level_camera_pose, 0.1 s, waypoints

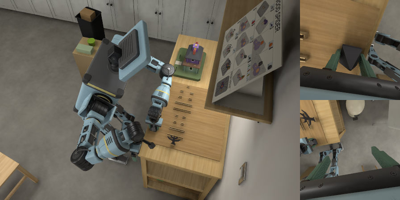R -74 1249 530, 1 100 1, -25 1 -97, 110. L 14 1611 847, -1 100 0, -96 -1 29, 47. Base. Camera 1634, -1 83 56, 100 1 0
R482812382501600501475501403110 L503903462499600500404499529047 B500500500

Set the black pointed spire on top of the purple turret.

R481812382500600500475500403110 L503903462499600499404499529037
